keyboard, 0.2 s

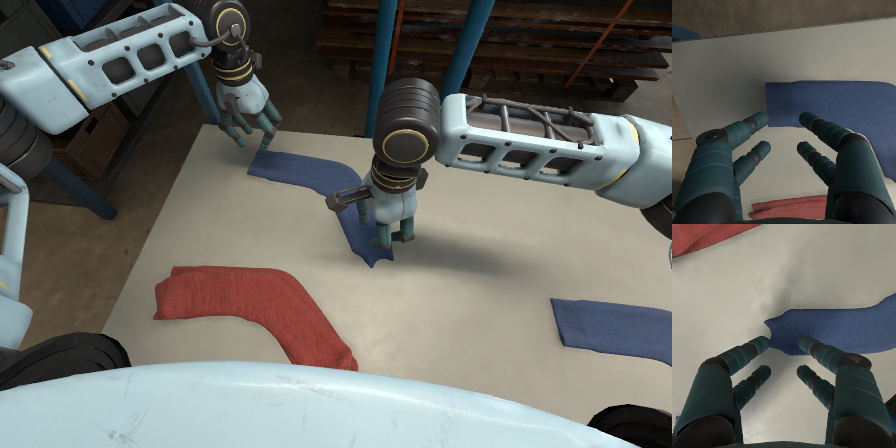R 74 438 244, 0 100 0, -35 0 94, 29, tips 19 -23 131, 19 23 131, -19 22 131, -19 -23 131. L -164 438 456, 0 100 0, 98 0 -22, 30, tips 19 23 131, 19 -23 131, -19 -23 131, -19 23 131. Base. Head 7 60. Camera 1350, 0 87 50, 100 0 0

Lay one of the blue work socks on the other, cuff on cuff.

R> d1 f33 w2 L> f34 w2
